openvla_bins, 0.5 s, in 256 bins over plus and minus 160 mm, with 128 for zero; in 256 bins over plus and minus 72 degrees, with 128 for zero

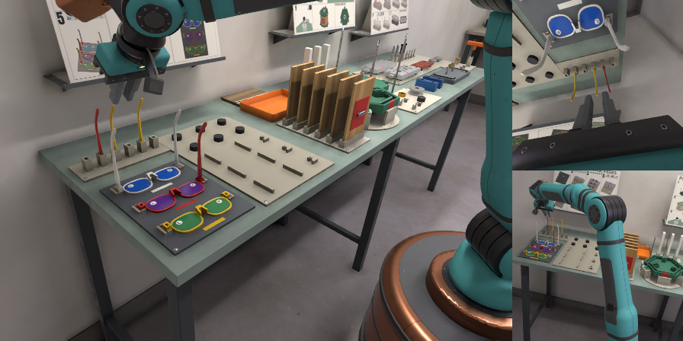R -254 -143 667, -48 46 75, -68 34 -65, 18. Camera 1173, 6 -86 -51

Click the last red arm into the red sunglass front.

102 125 134 128 128 129 41
